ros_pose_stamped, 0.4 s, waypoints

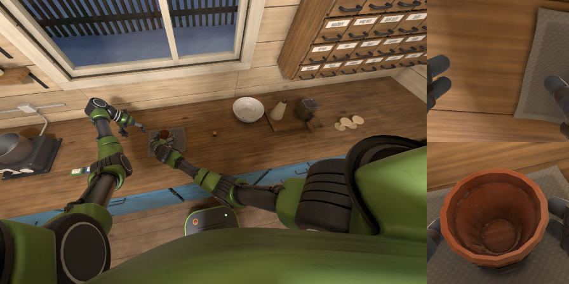R 627 197 54, 81 -14 -57, -17 -99 0, 91, tips 0 -55 145, 12 53 147, -12 53 147. L 668 365 92, 0 0 -100, 0 -100 0, 90, tips 0 54 146, 12 -53 147, -12 -53 147. Camera 101 -10 812, 49 -10 -86, -19 -98 0
right_pose: {position: {x: 0.6268, y: 0.1971, z: 0.0539}, orientation: {x: 0.884, y: -0.075, z: 0.460, w: 0.039}}
right_gripper: {position: 0.0909}
right_thumb: {thumb_x: 0.0000, thumb_y: -0.0547, thumb_z: 0.1453}
right_index: {index_x: 0.0115, index_y: 0.0531, index_z: 0.1469}
right_middle: {middle_x: -0.0115, middle_y: 0.0534, middle_z: 0.1469}
left_pose: {position: {x: 0.6676, y: 0.3648, z: 0.0920}, orientation: {x: 1.000, y: -0.001, z: 0.000, w: 0.001}}
left_gripper: {position: 0.0905}
left_thumb: {thumb_x: 0.0000, thumb_y: 0.0543, thumb_z: 0.1457}
left_index: {index_x: 0.0115, index_y: -0.0531, index_z: 0.1466}
left_middle: {middle_x: -0.0115, middle_y: -0.0533, middle_z: 0.1467}

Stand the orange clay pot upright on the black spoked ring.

right_pose: {position: {x: 0.6164, y: 0.1982, z: 0.0610}, orientation: {x: 0.884, y: -0.075, z: 0.460, w: 0.039}}
right_gripper: {position: 0.0917}
right_thumb: {thumb_x: 0.0000, thumb_y: -0.0551, thumb_z: 0.1452}
right_index: {index_x: 0.0115, index_y: 0.0536, index_z: 0.1469}
right_middle: {middle_x: -0.0115, middle_y: 0.0539, middle_z: 0.1468}
left_pose: {position: {x: 0.6676, y: 0.3646, z: 0.0921}, orientation: {x: 1.000, y: -0.001, z: 0.000, w: 0.000}}
left_gripper: {position: 0.0898}
left_thumb: {thumb_x: 0.0000, thumb_y: 0.0539, thumb_z: 0.1450}
left_index: {index_x: 0.0115, index_y: -0.0534, index_z: 0.1461}
left_middle: {middle_x: -0.0115, middle_y: -0.0532, middle_z: 0.1468}
